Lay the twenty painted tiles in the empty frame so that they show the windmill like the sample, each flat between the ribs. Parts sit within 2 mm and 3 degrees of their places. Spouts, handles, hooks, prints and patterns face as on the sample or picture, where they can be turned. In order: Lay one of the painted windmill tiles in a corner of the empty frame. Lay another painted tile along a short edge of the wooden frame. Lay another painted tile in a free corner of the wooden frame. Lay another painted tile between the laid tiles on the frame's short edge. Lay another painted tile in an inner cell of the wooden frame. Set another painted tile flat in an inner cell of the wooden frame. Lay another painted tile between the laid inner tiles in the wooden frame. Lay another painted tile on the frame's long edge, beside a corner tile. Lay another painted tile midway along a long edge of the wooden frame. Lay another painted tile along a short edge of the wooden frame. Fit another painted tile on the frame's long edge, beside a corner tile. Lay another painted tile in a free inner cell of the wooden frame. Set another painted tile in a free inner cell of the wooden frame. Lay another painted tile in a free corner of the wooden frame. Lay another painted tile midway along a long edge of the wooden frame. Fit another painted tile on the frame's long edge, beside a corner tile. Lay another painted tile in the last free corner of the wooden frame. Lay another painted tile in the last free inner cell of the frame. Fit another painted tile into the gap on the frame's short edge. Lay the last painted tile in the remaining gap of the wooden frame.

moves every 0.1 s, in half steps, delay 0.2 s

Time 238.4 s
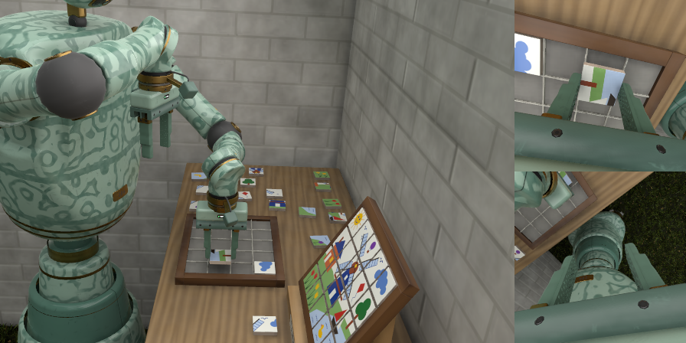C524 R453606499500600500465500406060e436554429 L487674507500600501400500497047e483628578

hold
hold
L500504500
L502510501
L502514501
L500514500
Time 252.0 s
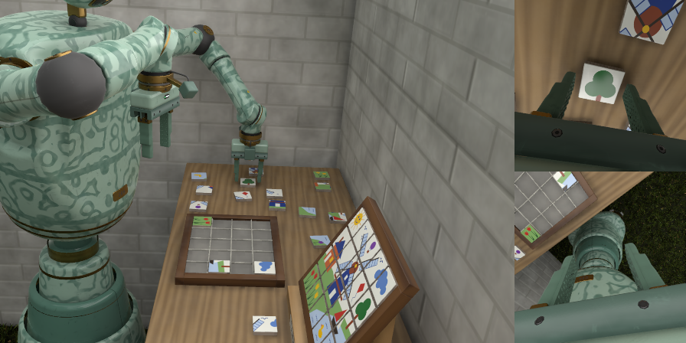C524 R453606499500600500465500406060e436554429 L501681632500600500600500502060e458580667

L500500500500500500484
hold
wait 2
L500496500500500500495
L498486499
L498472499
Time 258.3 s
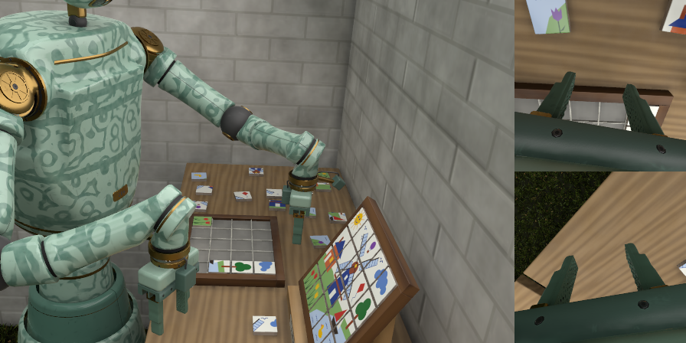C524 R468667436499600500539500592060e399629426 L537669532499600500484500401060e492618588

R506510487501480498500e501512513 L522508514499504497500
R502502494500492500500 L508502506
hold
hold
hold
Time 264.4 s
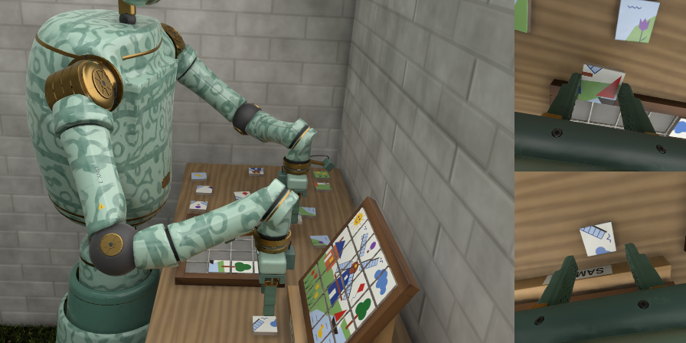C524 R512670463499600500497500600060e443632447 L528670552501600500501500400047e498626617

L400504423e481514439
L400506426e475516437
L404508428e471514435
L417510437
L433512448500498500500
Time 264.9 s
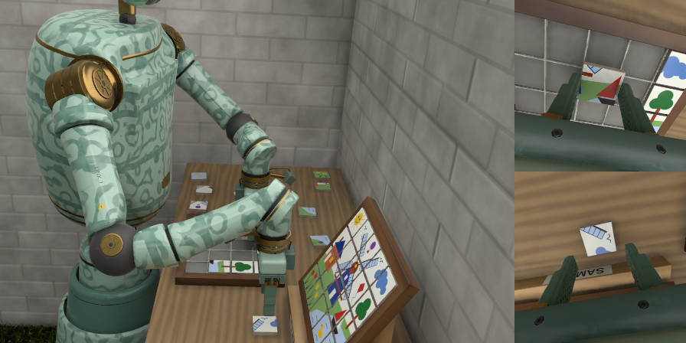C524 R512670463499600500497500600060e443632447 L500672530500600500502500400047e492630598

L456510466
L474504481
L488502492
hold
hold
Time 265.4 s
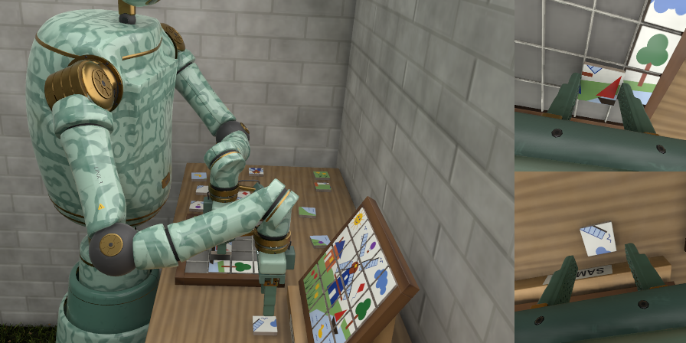C524 R512670463500600500497500600060e443632447 L487674519500600501503500400047e488631590

hold
L501504503
L501510503
L501514503
L499514502
L499512502
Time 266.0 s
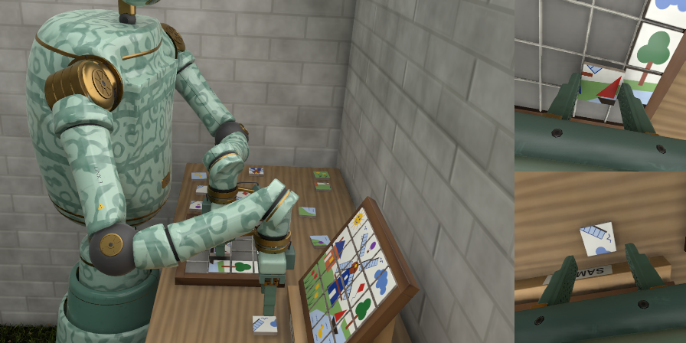C524 R512670463500600500497500600060e443632447 L487676520500600501503501400047e487632591

L500508500
L500504500
hold
hold
L500500500501500498513
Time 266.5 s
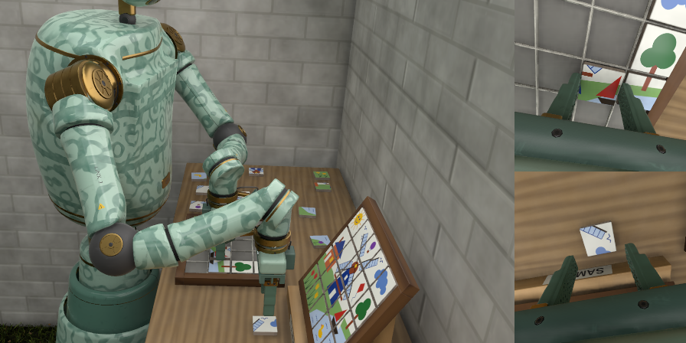C524 R512670463500600500497500600060e443632447 L487678520500600500503500400047e486633591

hold
hold
hold
L499498502
L499494502
L501490503
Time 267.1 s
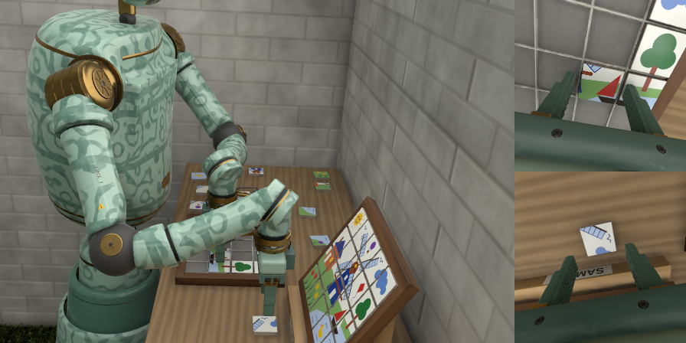C524 R512670463500600500497500600060e443632447 L487678520501600501503501400060e486633591

L504486508500496500500
L511484517500492500500
L523484534500486500500
L535484555500478500500e519500554
L550486577499468502500e522500575
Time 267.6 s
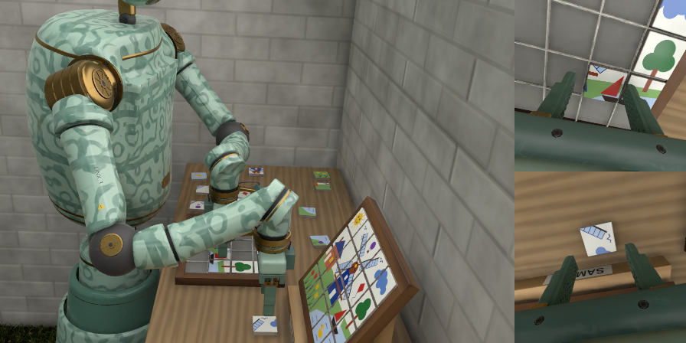C524 R512670463500600500497500600060e443632447 L488675522501600501507501400060e488632592

L560490590499462502500e523496588
L564492598500460500500e522492594
L564492598500460500500e515488592
L566494599500460500500e508486589
L566496599502458501500e501484585
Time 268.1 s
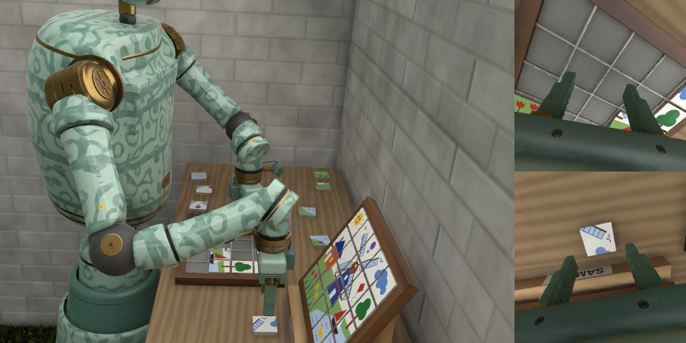C524 R512670463500600500497500600060e443632447 L504672547500600500540499408060e494630617

L566498599502458501500e496484582
L566498599500460500500e494484578
L566498599501460498500e490484573
L566500599502458501500e487482566
L566500599502458501500e487480559
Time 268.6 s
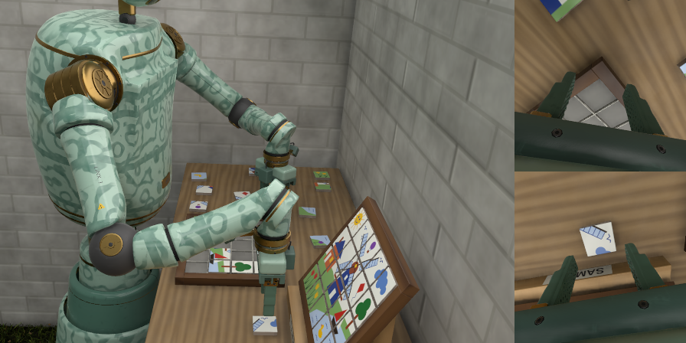C524 R512670463500600500497500600060e443632447 L520671570500600499568500427060e494627635

L566500599500460500500e486482553
L566502599501460498500
L566502599501460498500
L566504599500458500500
L566506599500458500500
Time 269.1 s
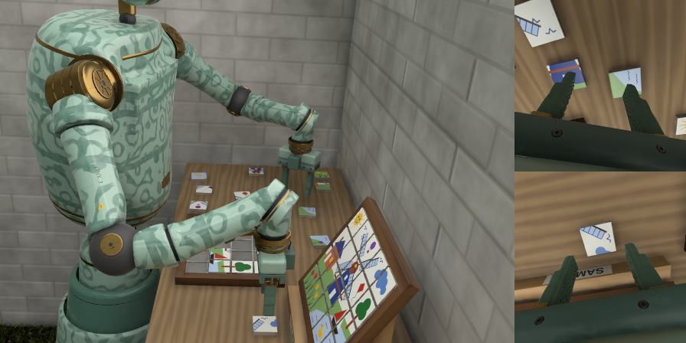C524 R512670463500600500497500600060e443632447 L537671596500600500590500457060e491622650

L564508598500460500500
L562508594501462498500
L555510583501466498500
L547510567501472498500
L530508544501482498500
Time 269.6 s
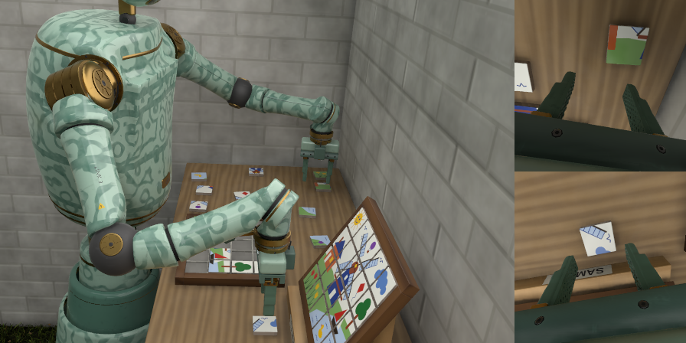C524 R512670463500600500497500600060e443632447 L555674624500600499600500495060e491617656

L516504523501490498500
L506500509
hold
hold
hold
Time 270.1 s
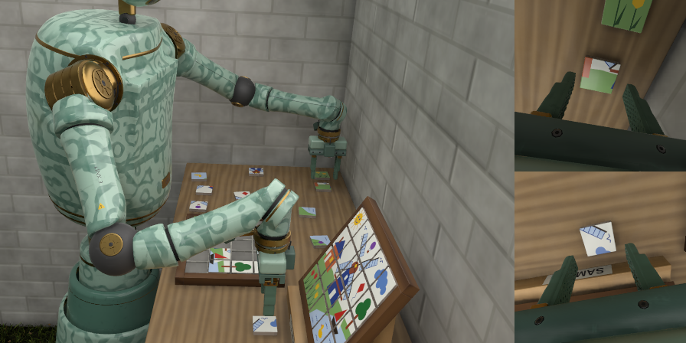C524 R512670463500600500497500600060e443632447 L560675631500600499600500505060e492616655

L498500499
L498502499
L498510499
L497518498
L497522498
L498524499
L500520500
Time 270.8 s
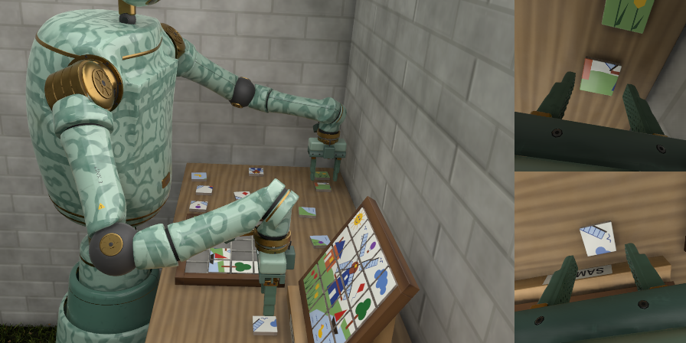C524 R512670463500600500497500600060e443632447 L560677630500600500600500505060e492617654

L500516500
L498510499
L498506499
L500502500
L500500500500498500484
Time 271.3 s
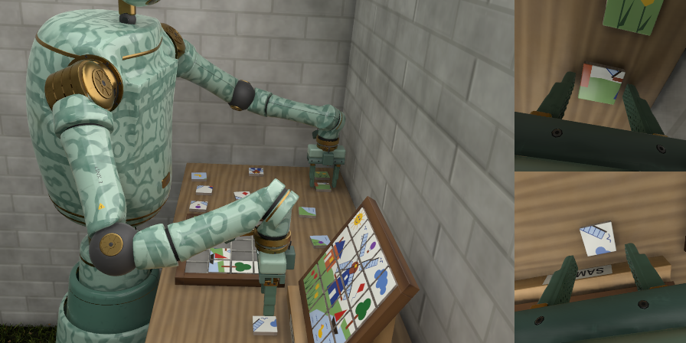C524 R512670463500600500497500600060e443632447 L560682630500600500600500505060e491619653

hold
hold
hold
L500496500500502500495
L499486502
L497472501
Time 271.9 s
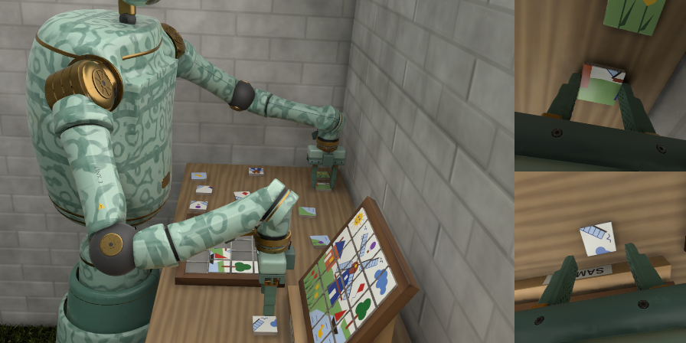C524 R512670463500600500497500600060e443632447 L560682630500600500600500505047e491619653

L493462493500502500500
L486458486500508500500
L469464467500518500500
L452472449500528500500
L435482428501538503500e486512507
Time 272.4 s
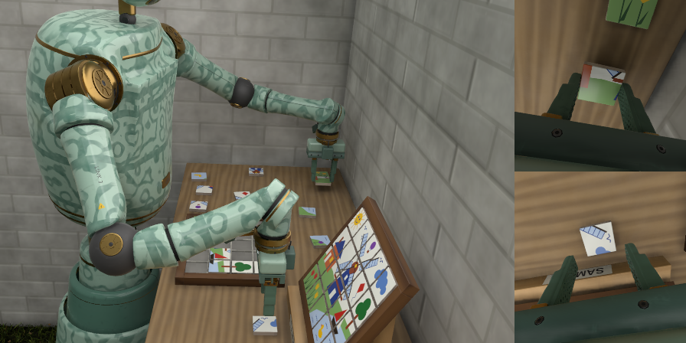C524 R512670463500600500497500600060e443632447 L558675629501600500600499502047e491617655

L424486416501546503500e487516501
L418490407499550502500e491516496
L414494406499552502500e495516489
L415496405499552502500e500518478
L415498405499552502500e506520470
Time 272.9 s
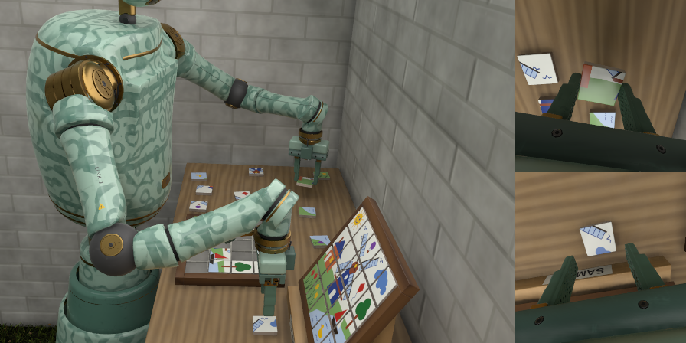C524 R512670463499600500497500600060e443632447 L542670610501600500595500468047e488619658

L415500405499552502500e508522462
L415500405499552502500e511524455
L416500406500550500500e512524446
L416500406500550500500e513526437
L416502406500552500500
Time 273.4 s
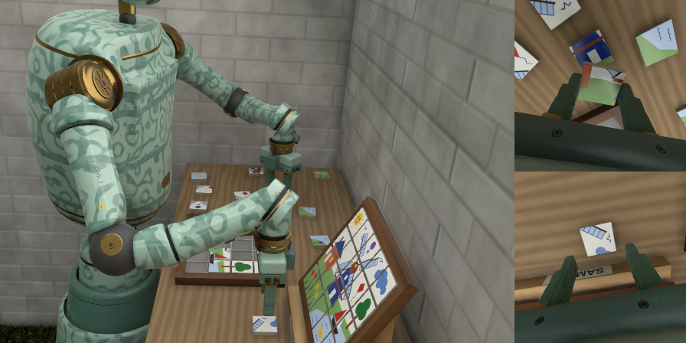C524 R512670463499600500497500600060e443632447 L520670585500600500570500428047e489624650

L418504407499552502500
L420506408499550502500e504524418
L420508411497548501500e496528416
L428510423498542499500e491524424
L443512438500534500500e487518436
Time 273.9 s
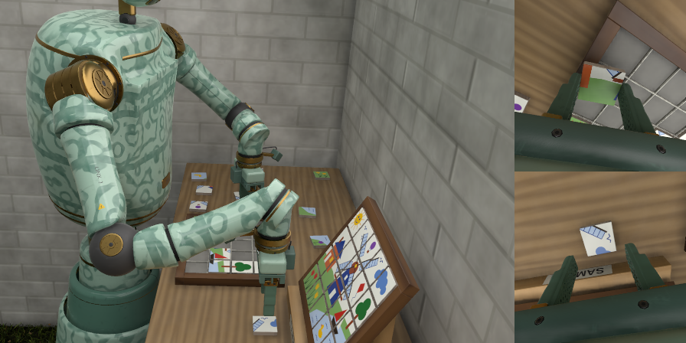C524 R512670463500600500496500600060e443632447 L499671560500600500530500405047e492631631

L463508458500522500500
L478504476498512499500
L489502491
L497500498499502502500
hold
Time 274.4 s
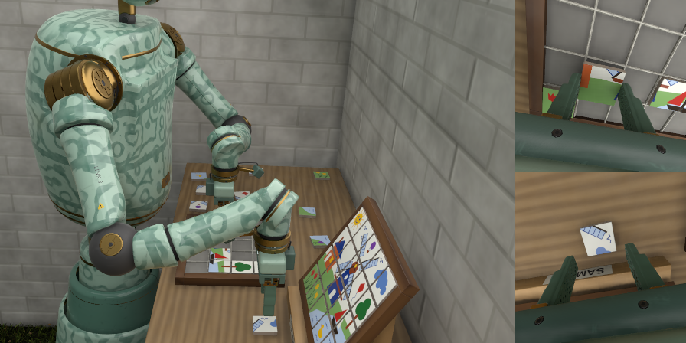C524 R512670463500600500497500600060e443632447 L486674546500600500503500400047e489635616

L502498501500500500500
hold
hold
L499506502
L499512502501500498500
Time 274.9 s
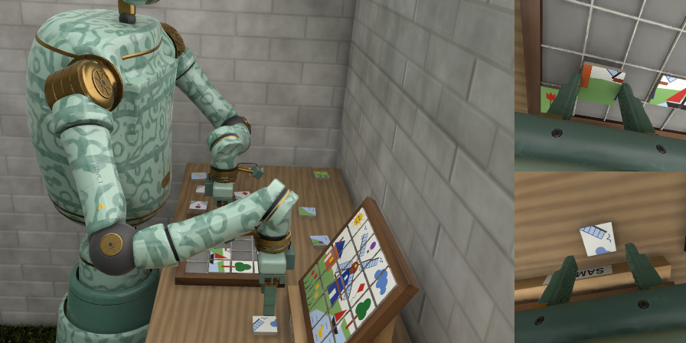C524 R512670463500600500497500600060e443632447 L486674546500600500503500400047e489635616

L499514502
L499514502
L499512502
L500510500
L500508500
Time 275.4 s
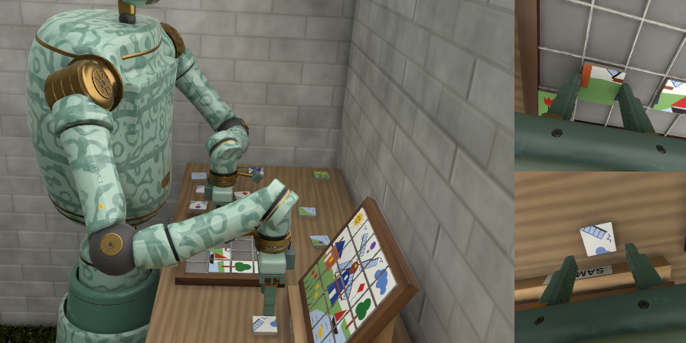C524 R512670463500600500497500600060e443632447 L486677546500600500502500400047e488636616

L498508499
hold
L500500500500500500513
hold
hold
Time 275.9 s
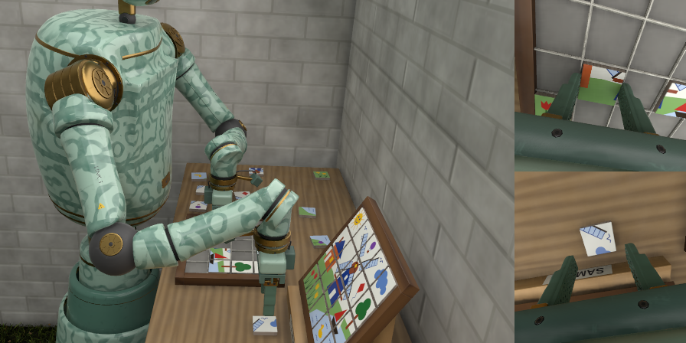C524 R512670463500600500497500600060e443632447 L486679546500600500502500400047e486637616

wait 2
L499494502
L499486502
L506480506
L512476515
L526476537e514486533
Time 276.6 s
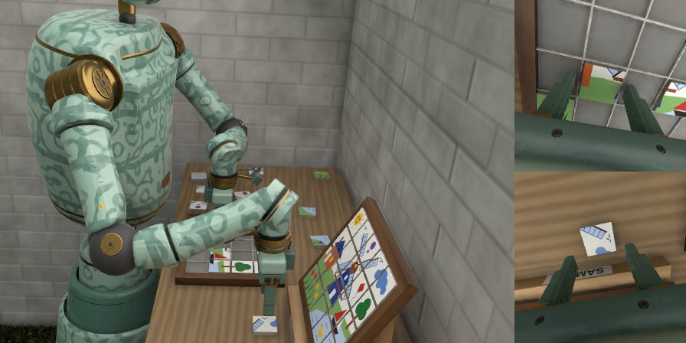C524 R512670463500600500497500600060e443632447 L486678546501600500503500400060e487637617

L543476558500502500500e512484554
L559482578e505482575
L570488593500504500500e497480587
L575494600e488482590
L576500602500504500500e482482584
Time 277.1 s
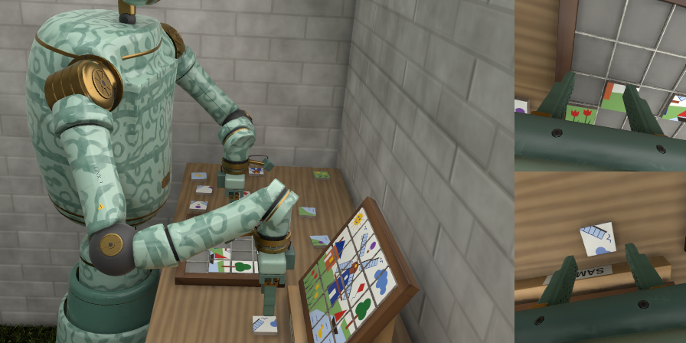C524 R512670463500600500496500600060e443632447 L495672557501600500502500400060e490633628

L578504600e479482575
L575508596500504500500e477484564
L566512585e479488549
L554516570e482492534
L535514545e488498518
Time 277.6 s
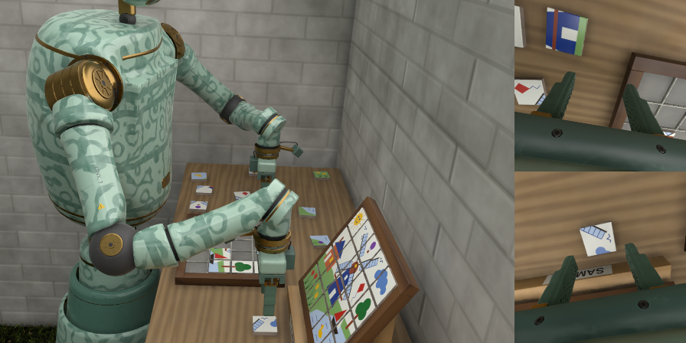C524 R512670463500600500497500600060e443632447 L516672586500600499498499400060e484627651

L519508525501502498500
L508504510
hold
hold
hold
